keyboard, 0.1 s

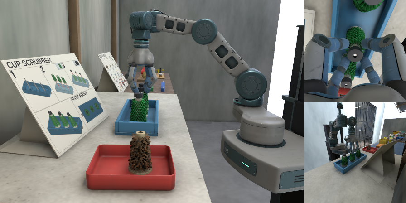R -43 193 1038, 0 100 -1, 84 0 -54, 41, tips 0 -30 157, 30 0 158, 0 30 157, -30 0 158. Base. Camera 329, 1 23 97, 100 -2 0

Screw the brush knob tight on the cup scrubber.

> q12 x1
